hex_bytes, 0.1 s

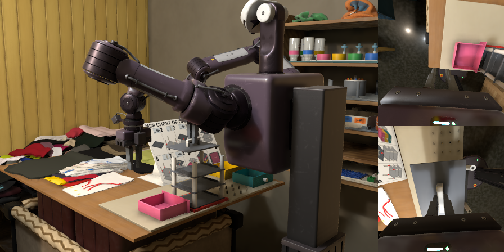R 16 311 1507, 0 100 0, 70 0 -71, 13. L -179 343 1260, 0 100 0, 72 0 70, 22. Base. Camera 554, 0 17 99, 100 0 0

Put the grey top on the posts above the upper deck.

7F3828805800800800FFC800800800800800800CCB800800800
